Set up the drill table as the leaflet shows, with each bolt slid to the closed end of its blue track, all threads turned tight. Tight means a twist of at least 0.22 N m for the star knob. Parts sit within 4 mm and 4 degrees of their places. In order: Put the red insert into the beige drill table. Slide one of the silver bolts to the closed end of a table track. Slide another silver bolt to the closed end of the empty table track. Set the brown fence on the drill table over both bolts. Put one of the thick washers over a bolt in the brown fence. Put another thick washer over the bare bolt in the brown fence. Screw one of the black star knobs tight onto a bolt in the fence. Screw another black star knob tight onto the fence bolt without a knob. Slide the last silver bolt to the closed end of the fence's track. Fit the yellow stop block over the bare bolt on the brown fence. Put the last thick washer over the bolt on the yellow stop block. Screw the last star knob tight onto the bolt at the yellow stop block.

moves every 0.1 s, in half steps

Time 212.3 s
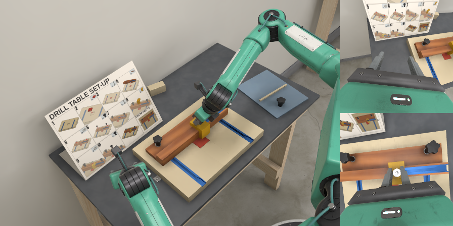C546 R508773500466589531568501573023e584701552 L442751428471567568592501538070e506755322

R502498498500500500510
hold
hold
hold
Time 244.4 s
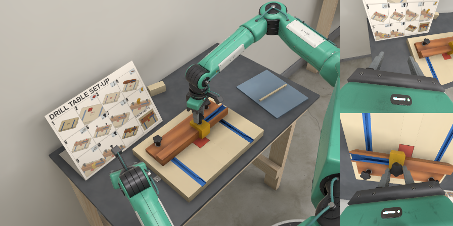C546 R509768499499600501443501418036e583692551 L442751428471567568592501538070e506755322

R501498496500620502500
R501498496500620502500e493494495
R501498496498620502500
R499498494498618502500
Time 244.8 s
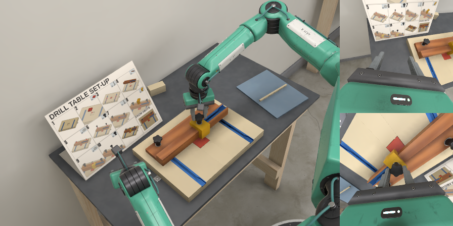C546 R509768499500600501400500491036e583691551 L442751428471567568592501538070e506755322

R499498494500620502500e493496495
R497498495500618502500
R497498495499620504500
R496498497499618504500e495492495
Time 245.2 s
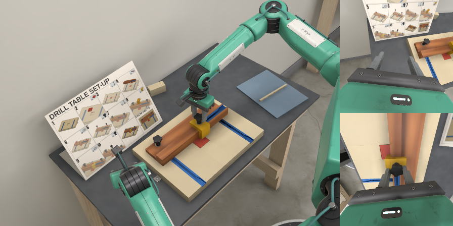C546 R509768499500600501430499571036e583690551 L443751428471567568592501538070e506755322

R494498497499620504500
R494498497500618502500
R496498497502620502500
R496498499501620504500e495490495
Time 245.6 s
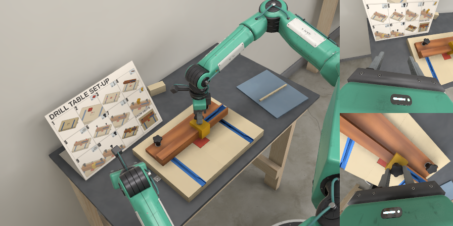C546 R509768499501600501510499600035e582688550 L442751428471567568592501538070e506755322

R496498499501620504500
R496498499499618504500
R498498500499618504500e495494495
R498498500499618504500
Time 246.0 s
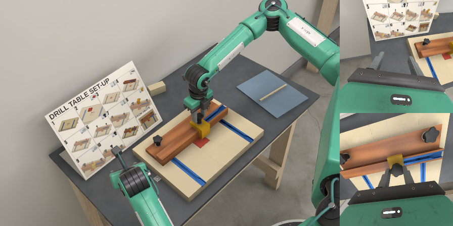C546 R509768499500600501583500556036e582686549 L442751428471567568592501538070e506755322

R500498498502620502500
R500498498500620502500e497488495
R500498500499620504500
R500498500499612504500
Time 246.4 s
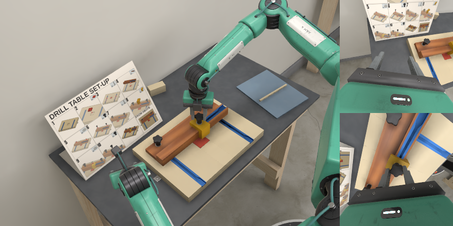C546 R509768499500600501596500472035e582684549 L442751428471567568592501538070e506755322

R500498500500570502500
R500498498500526502500
hold
hold
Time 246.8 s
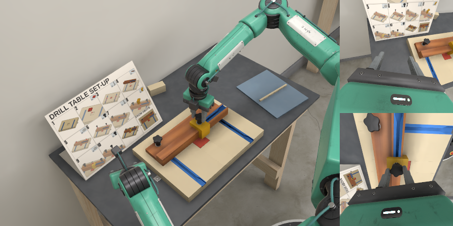C546 R509768499499600501582501443035e582683548 L442751428471567568592501538070e506755322

R500498500500452500511
R500498500500402500500
R502498498500382500500e500510502
R504500499500380500500
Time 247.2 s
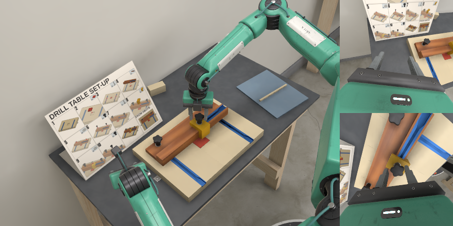C546 R508768499499600501600501497046e582685549 L442751428471567568592501538070e506755322

R502500500500382498500
R502500500500380498500e494512499
R502498498500382500500
R502498498500382500500
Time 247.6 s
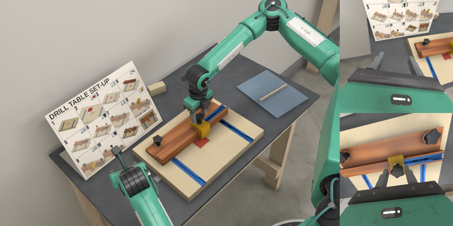C546 R508768499499600501566500575046e582687550 L442751428471567568592501538070e506755322

R502498500500382500500
R502498500500382500500e498506500
R502498500500382500500
R502498498500382500500
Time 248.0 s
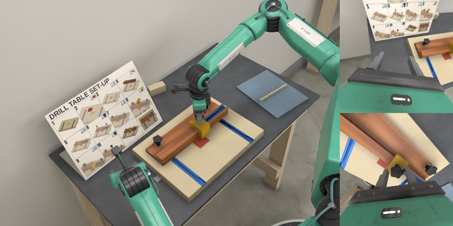C546 R508768499499600500485499599046e583688550 L442751428471567568592501538070e506755322

R502498498500380498500
R502498500500380500500e494504497
R502498500500380500500
R502498498500380500500
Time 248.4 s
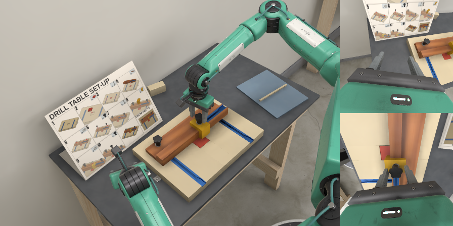C546 R508768499499600500414499552046e583690551 L442751428471567568592501538070e506755322

R502498498500380498500
R502500500500382498500e496508499
R502498500500382500500
R502498498500382500500
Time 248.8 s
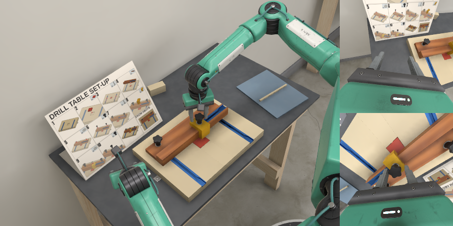C546 R508768499499600500406500467046e583692551 L442751428471567568592501538070e506755322

R502498498500382500500e494506497
R502498500500382500500
R502498500500380500500
R502500500502382498500e498504500
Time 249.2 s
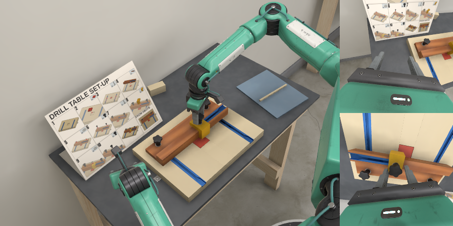C546 R508768499499600500465500406046e583693551 L442751428471567568592501538070e506755322

R502498498502380498500
R502498498500390500500
R502498498500428500500
R502498500
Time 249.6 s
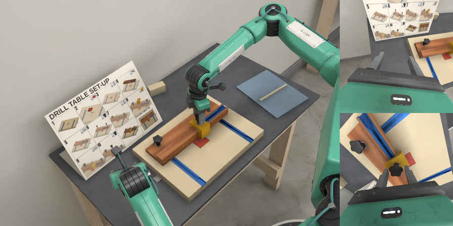C546 R509768499499600501537501407046e583694551 L442751428471567568592501538070e506755322

R500498500500496500500
hold
R502498498
R502498498500508500479
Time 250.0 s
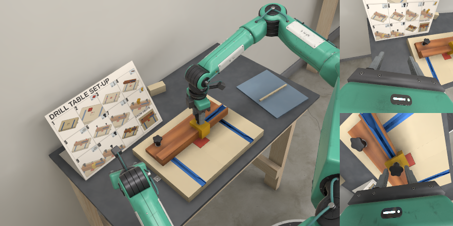C546 R508768499499600501539501408046e583694551 L442751428471567568592501538070e506755322

R502498498500548500500e496494497
R502498500500594500500
R502498500500616502500
R502498498500620502500e496496497
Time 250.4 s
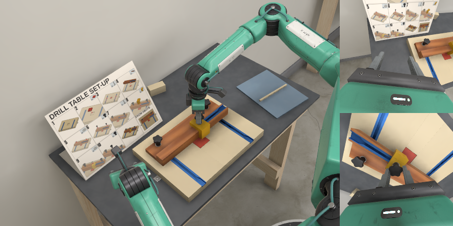C546 R508768499499600501484501401035e583693551 L442751428471567568592501538070e506755322

R502498498500620502500
R503498496498618502500
R503498496498618502500e496496497
R503498496498620502500
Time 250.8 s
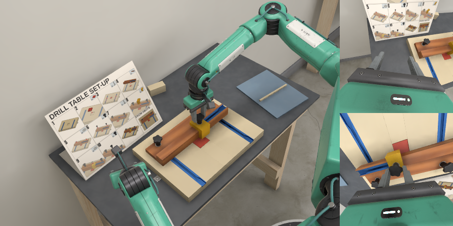C546 R509768499500600502413500450035e583691551 L442751428471567568592501538070e506755322

R501498494498618502500
R501498494497620504500e496500497
R499498494499620504500
R499498494501620504500e495492495
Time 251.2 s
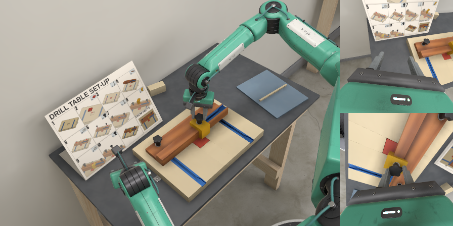C546 R509768500500600500406500535035e583691551 L443751428471567568592501538070e506755322

R497498493501620504500
R495498493501614504500
R495498493501586504500
R493498493502558502500
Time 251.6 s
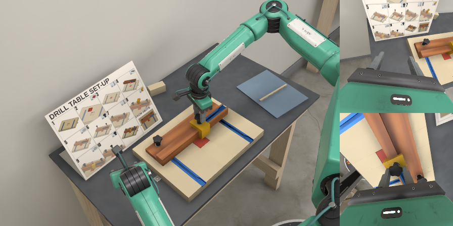C546 R510768499500600500457500590035e583690551 L443751428471567568592501538070e506755322

R493498493502544502500e493492495
R493498495501540504500
R493498495501540504500
R493498495501540504500
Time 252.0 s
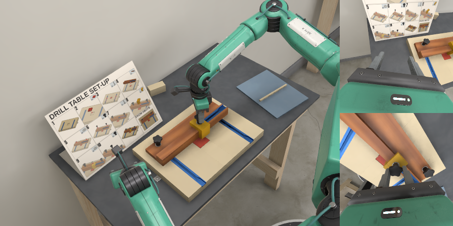C546 R510768499500600500487500599035e583689550 L443751428471567568592501538070e506755322

R491498494502542502500
R491498494502540502500
R491498494501540504500
R500498498500488500500
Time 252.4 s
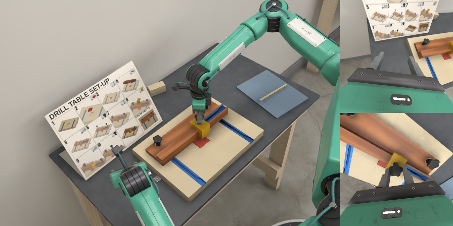C546 R510768499501600500515499599035e583689550 L443751428471567568592501538070e506755322

hold
hold
hold
hold
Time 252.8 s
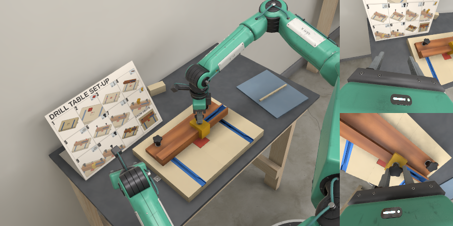C546 R510768499501600500504499600035e583689550 L442751428471567568592501538070e506755322

R501498496500514500500
R500498498500530500500
R500498498500534502500
R500498498502530502500
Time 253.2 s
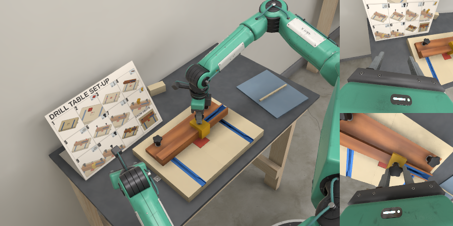C546 R510768499501600500522500598035e583689551 L442751428471567568592501538070e506755322

R500498498502522500500
R500498498500514500500
hold
R498498500500506500500
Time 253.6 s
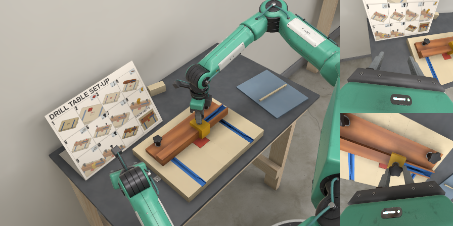C546 R510768499501600500528499596035e583689550 L442751428471567568592501538070e506755322

hold
hold
R502498498500500500500
hold
hold
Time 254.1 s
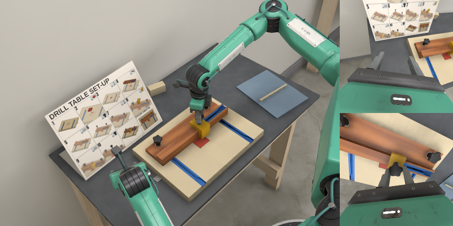C546 R510768499502600500529499596035e583689550 L442751428471567568592501538070e506755322

hold
hold
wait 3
R502498498500500500515
hold
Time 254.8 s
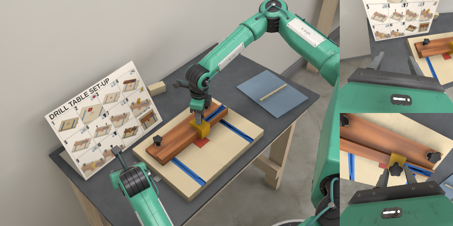C546 R510768499502600500529499596050e583689550 L442751428471567568592501538070e506755322

hold
hold
R502492500
R504472503499502504500
R511452506501498508540
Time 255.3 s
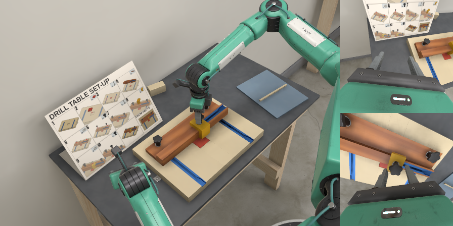C546 R510766499501600500529500596050e584688551 L442751428471567568592501538070e506755322

R526442514499486516540
R545440524498474526540
R565438537496462538533
R580434544494454546500
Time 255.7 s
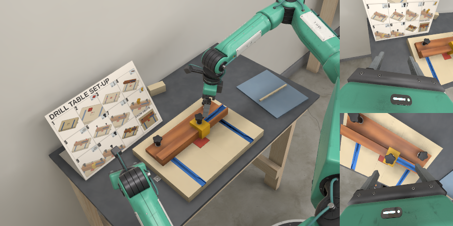C546 R518753504482598497511505599110e604686560 L442751428471567568592501538070e506755322

R587434547494450548500
R588434545496450550500
R588436543496450550500
R581440538496454546500
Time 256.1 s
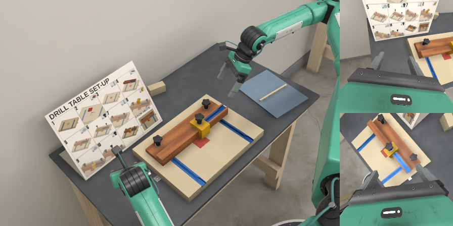C546 R537739514452586481472505596110e647696565 L443751428471567568592501538070e506755322

R566452529496464536500
R545466520498474526500
R521482510
R506494503499496504500
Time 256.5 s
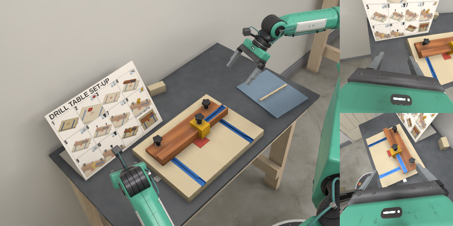C546 R547732519440574469454499589110e669703560 L443751428471567568592501538070e506755322

R500498498
hold
hold
hold
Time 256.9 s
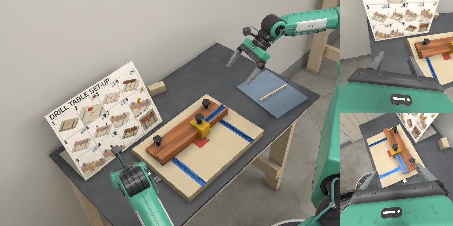C546 R547732520440574469453500588110e670704560 L442751428471567568592501538070e506755322

hold
hold
hold
hold
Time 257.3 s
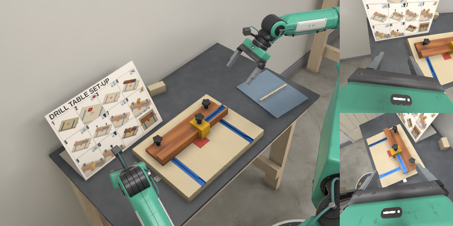C546 R547732520440574469453500588110e669704560 L442751428471567568592501538070e506755322

done
